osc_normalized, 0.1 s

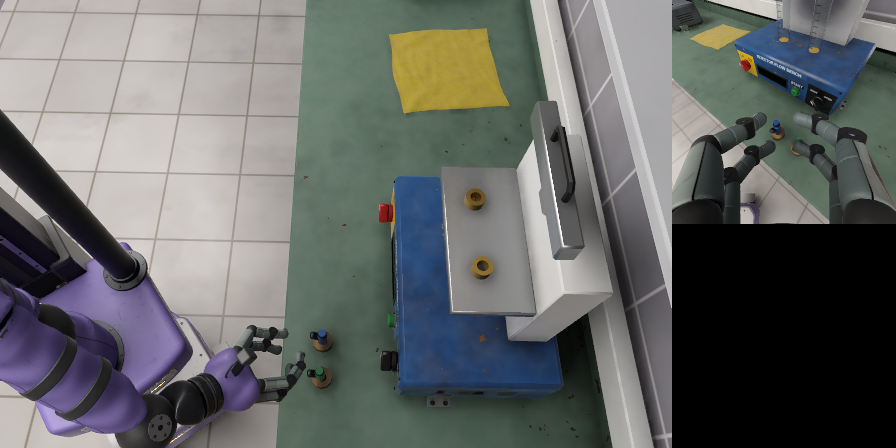R 321 321 193, -2 81 -58, 100 3 1, 29, tips 18 -26 146, 18 18 145, -18 18 145, -18 -18 145. Camera 530 273 1077, -36 25 -90, 58 81 0

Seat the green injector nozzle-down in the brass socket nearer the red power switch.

[0.055, 0.023, -0.100, -0.001, 0.007, -0.087, 0.50, 0.000, -0.006, 0.006, 0.000, 0.031, 0.008, 0.000, 0.031, 0.008, 0.000, -0.031, 0.008]
